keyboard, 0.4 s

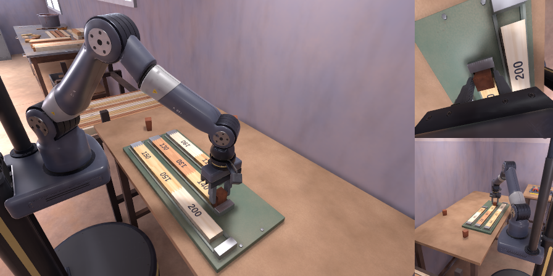R 50 528 502, 0 100 -1, -80 -1 -60, 45. Base. Camera 590, 1 54 84, 100 -2 0

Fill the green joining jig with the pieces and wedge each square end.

> z16
